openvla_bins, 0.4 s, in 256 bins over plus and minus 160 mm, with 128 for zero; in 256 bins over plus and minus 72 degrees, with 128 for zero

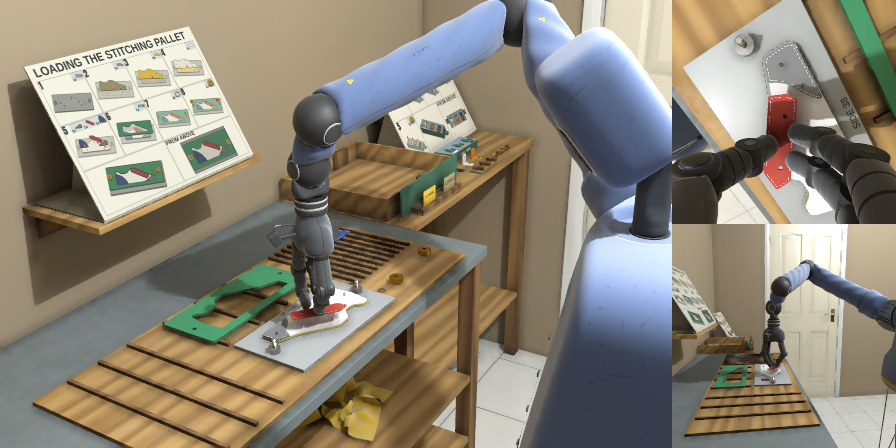R -37 141 1586, 4 92 38, -37 -34 86, 8, tips 0 -18 177, 15 13 178, -15 13 179. Base. Camera 826, -3 -92 -39

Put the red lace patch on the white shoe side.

128 142 134 128 126 128 0 128 128 128 128 128 128 128 128 128 128 128 128
